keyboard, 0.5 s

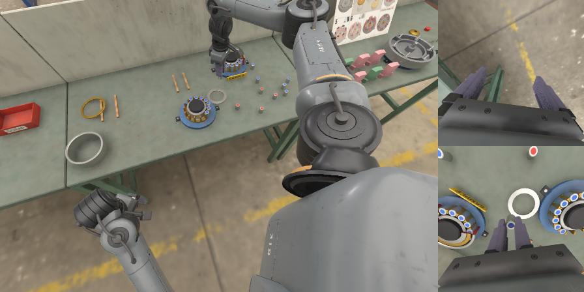R 7 612 673, 0 100 1, -40 1 -92, 19. L -279 654 58, 0 100 0, -29 0 -96, 94. Base. Head -73 64. Camera 738, 0 90 44, 100 0 0

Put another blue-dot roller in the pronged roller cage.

R> a96 s69 x10
